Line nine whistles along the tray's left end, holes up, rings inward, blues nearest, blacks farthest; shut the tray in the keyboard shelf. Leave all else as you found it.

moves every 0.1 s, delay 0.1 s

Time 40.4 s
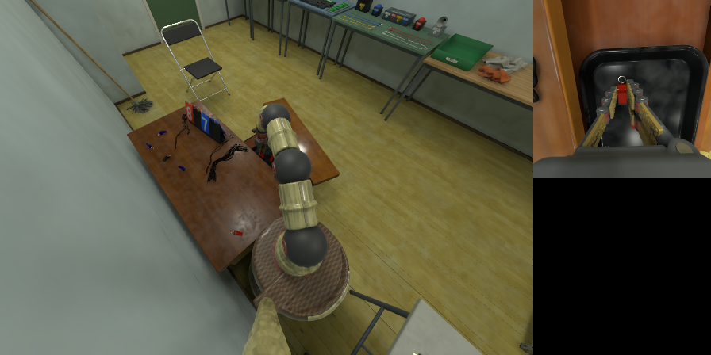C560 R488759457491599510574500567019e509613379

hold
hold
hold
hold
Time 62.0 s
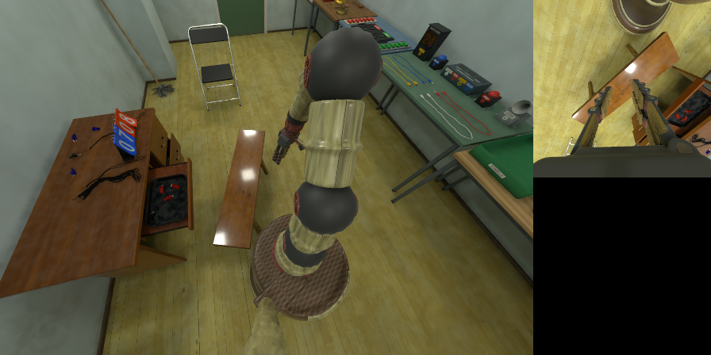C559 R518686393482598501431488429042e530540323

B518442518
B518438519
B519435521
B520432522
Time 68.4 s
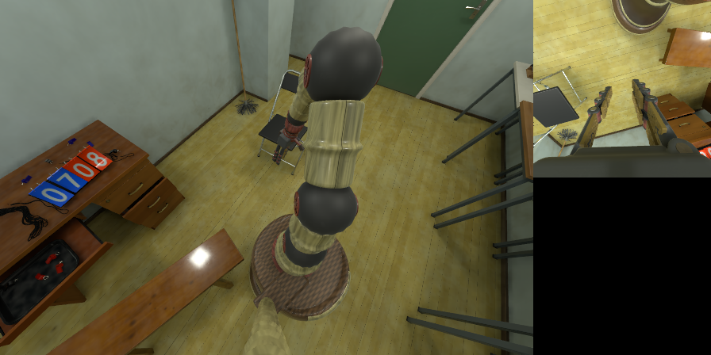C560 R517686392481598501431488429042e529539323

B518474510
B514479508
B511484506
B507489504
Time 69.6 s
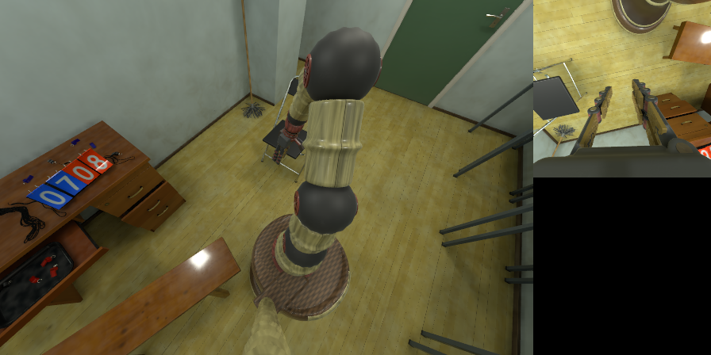C559 R517686393481598501431488429042e529540324

B525490512
B528488513
B531487514
B534486515
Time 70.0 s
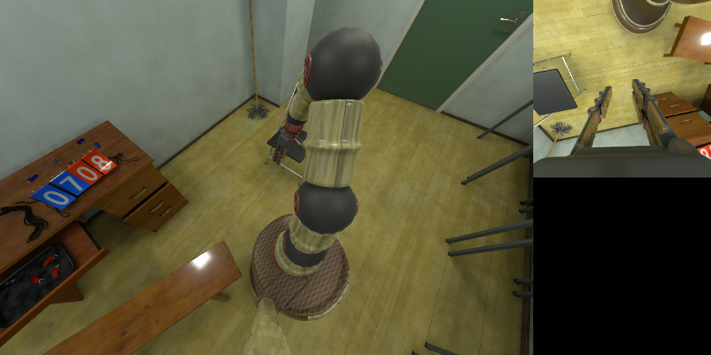C559 R517686393481598501431488429042e529540325

B537486516
B540485517
B542484518
B543483520
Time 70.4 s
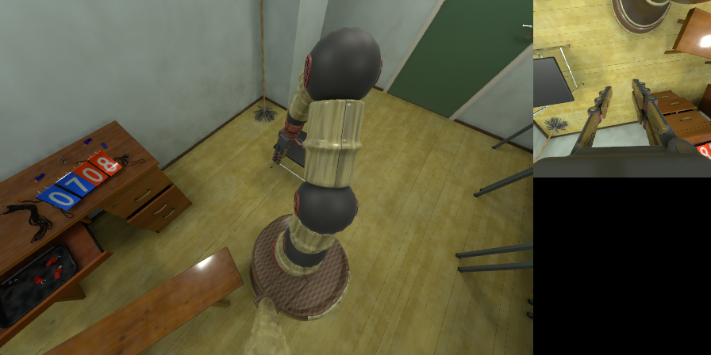C559 R517686393481598501431488429042e528540325

B545482521
B547481521
B549481521
B550480522
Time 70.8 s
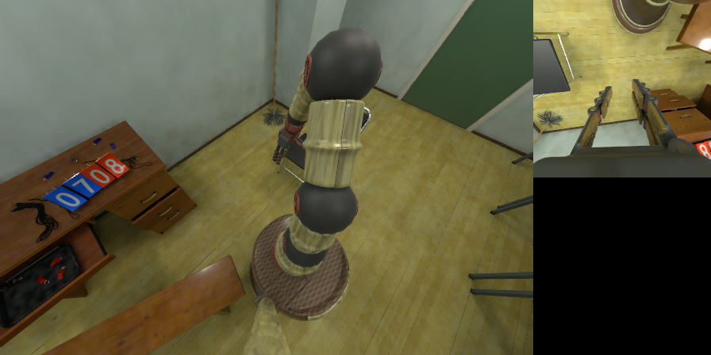C559 R517686393481598501431488429042e528540325

B550480523
B551480523
B551480523
B552480523
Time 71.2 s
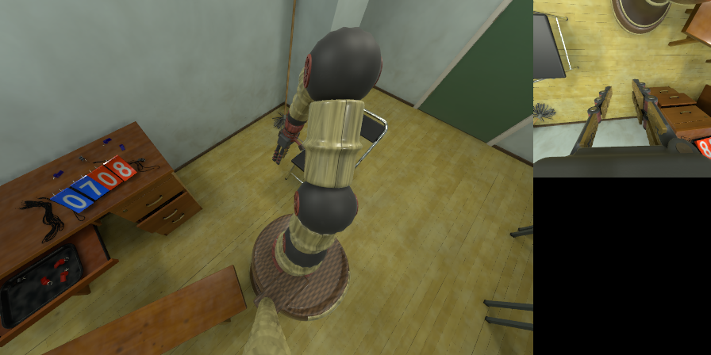C559 R517686393481598501431488429042e528540325

B551480523
B551480522
B550480522
B549481522
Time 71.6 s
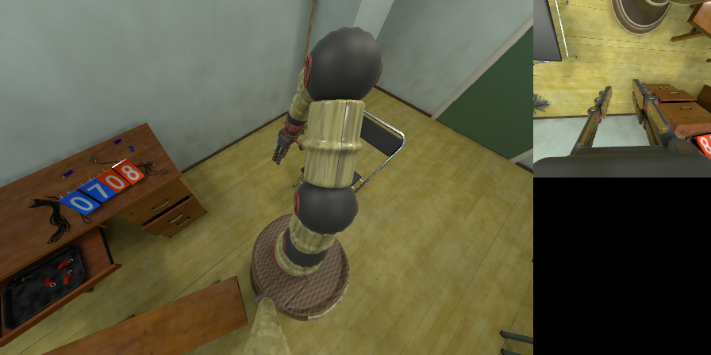C560 R518686392482598501431488429042e529540322

B547482521
B546482520
B545482520
B543483519
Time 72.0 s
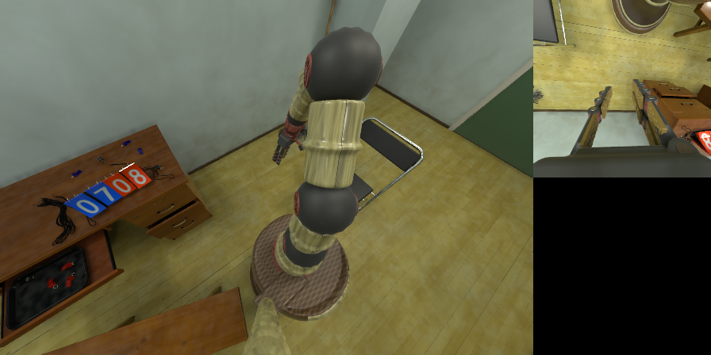C560 R518686392482598501431488429042e528539325

B540484518
B537485517
B535486516
B532487514
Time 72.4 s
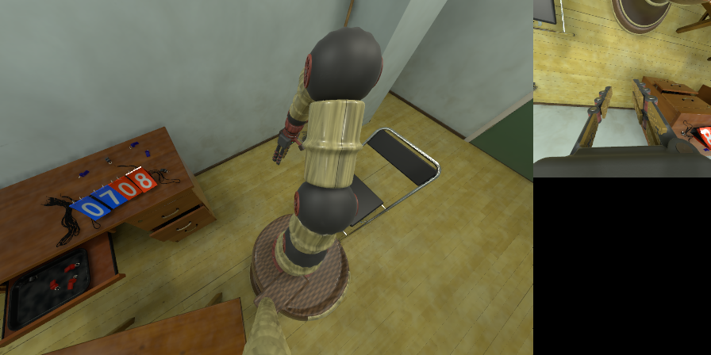C560 R518686392482598501431488429042e530540322

B529488513
B526490512
B523491510
B520492509
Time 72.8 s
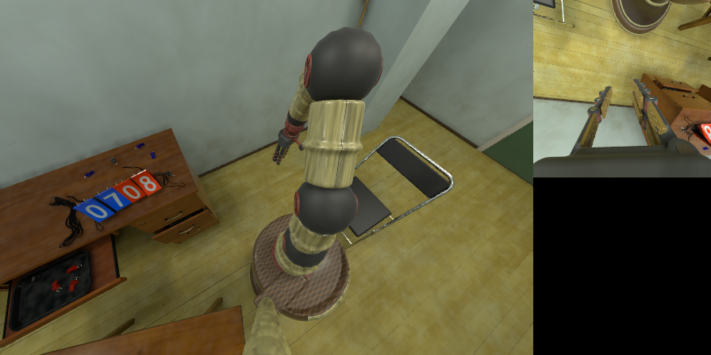C560 R518686392481598501431488429042e529539323

B516493507
B512495506
B509497504
B505498502
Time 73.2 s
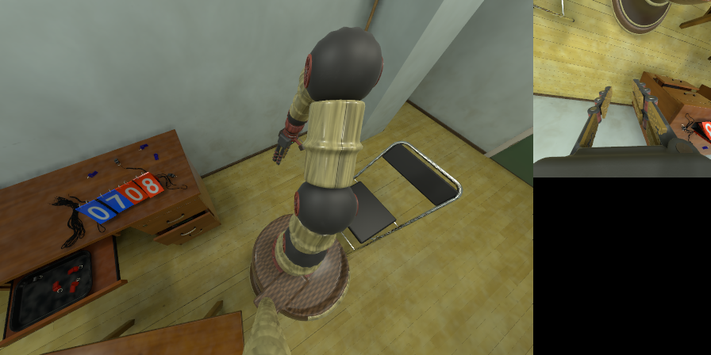C560 R518686392481598501431488429042e529539322

hold
hold
hold
hold
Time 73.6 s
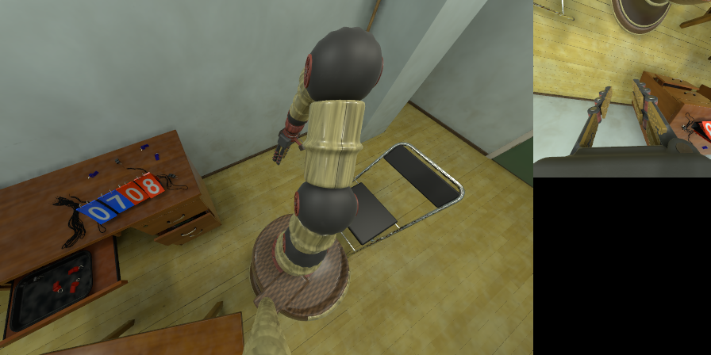C560 R518686392481598501431488429042e529539322

hold
hold
B503502502
B508504505
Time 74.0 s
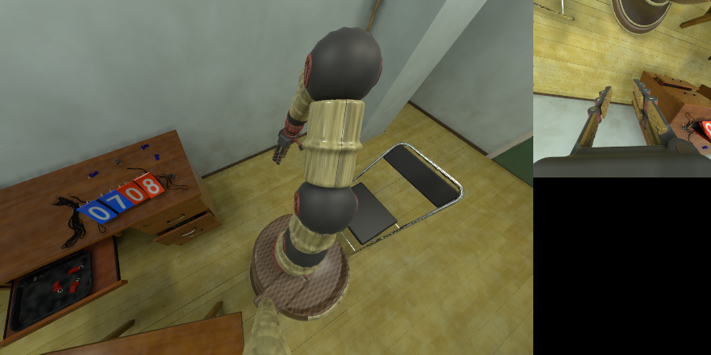C560 R518686393481598501431488429042e529540323

B513507508
B517509510
B522512513
B527515515
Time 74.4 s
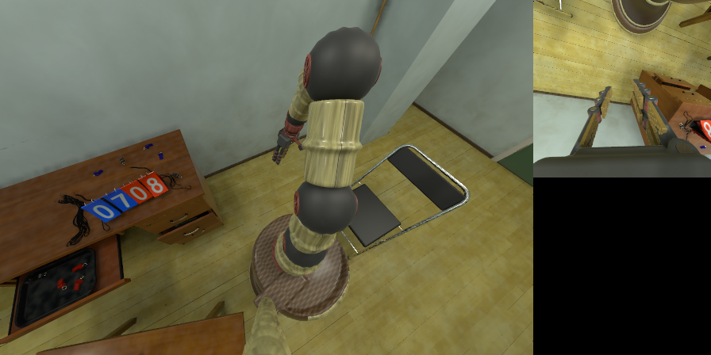C559 R517686393481598501431488429042e527540323

B530517518
B534519520
B537521523
B540523524
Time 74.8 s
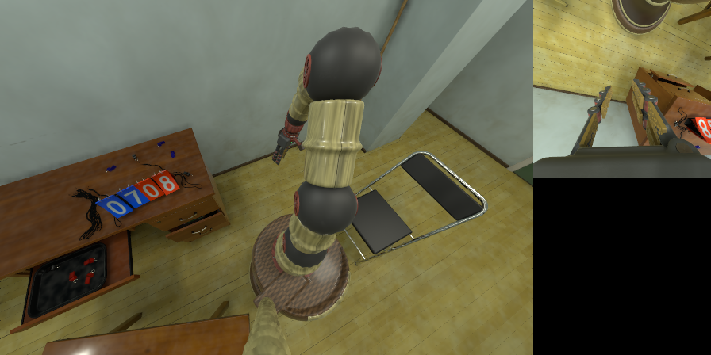C559 R517686393481598501431488429042e526540324

B543524526
B545525527
B547526528
B548528529
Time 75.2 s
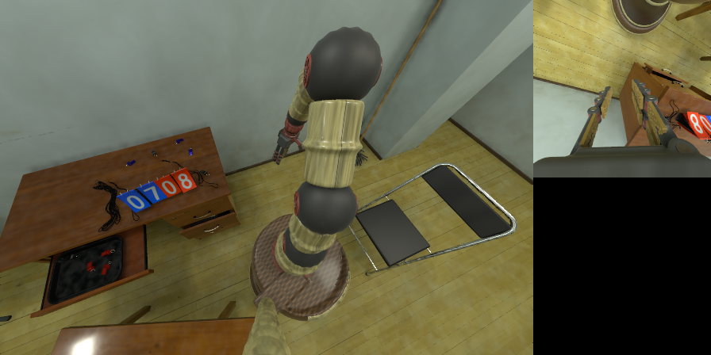C559 R517686393481598501431488429042e529540323

B549528529
B549528530
B549528530
B549528529
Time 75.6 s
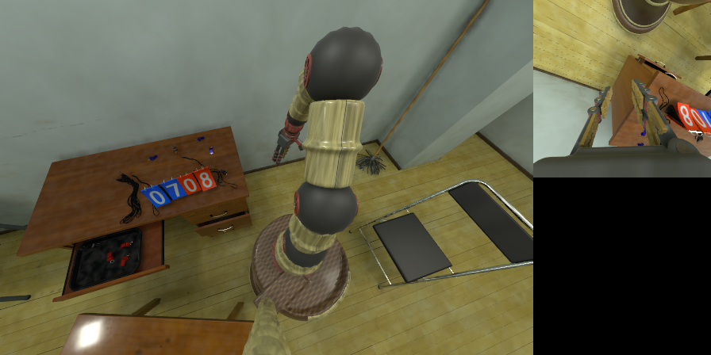C560 R518686392482598501431488429042e529540322

B548527528
B546526528
B544525527
B542524525
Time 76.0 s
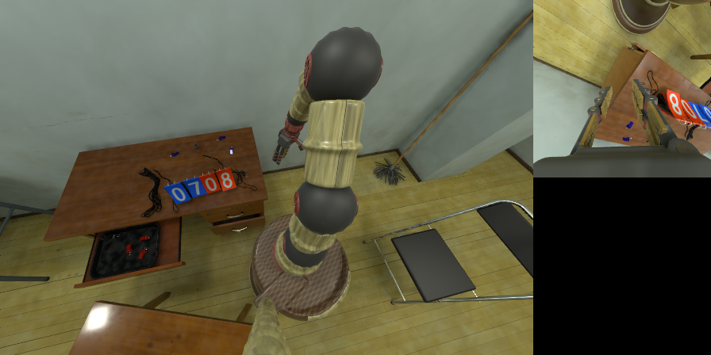C560 R518686392482598501431488429042e527540323

B539522523
B536520522
B532518520
B528516517
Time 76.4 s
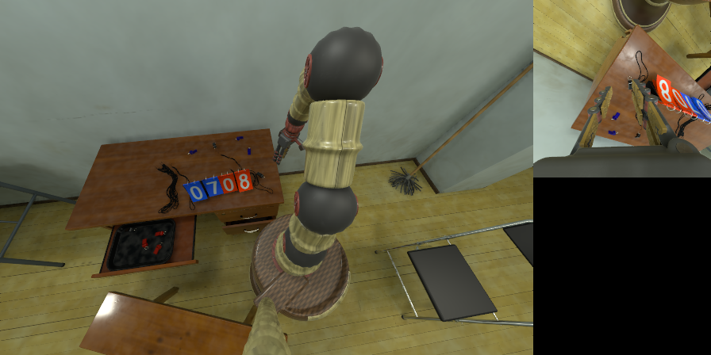C560 R518686392482598501431488429042e528539323

B524514514
B520511512
B516508509
B511506506
